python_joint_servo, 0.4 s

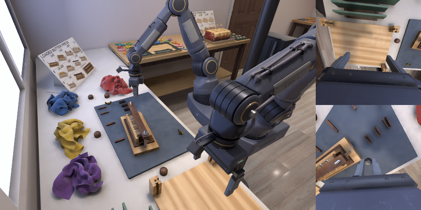R joints 5 23 -17 108 -13 43 23, 418 -337 922, 3 5 -100, -56 -83 -6, 21. L joints -1 19 -7 87 -19 73 0, 471 310 1065, 0 0 -100, 0 -100 0, 110. Torso joints 528. Base. Camera 743 493 1486, -40 -71 -58, -88 48 2
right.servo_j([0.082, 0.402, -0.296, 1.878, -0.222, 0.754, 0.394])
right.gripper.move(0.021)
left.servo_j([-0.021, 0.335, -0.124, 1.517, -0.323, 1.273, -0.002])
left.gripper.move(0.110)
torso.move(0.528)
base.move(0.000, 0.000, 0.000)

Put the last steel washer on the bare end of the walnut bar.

right.servo_j([-0.097, 0.414, -0.310, 1.778, -0.170, 0.839, 0.758])
right.gripper.move(0.000)
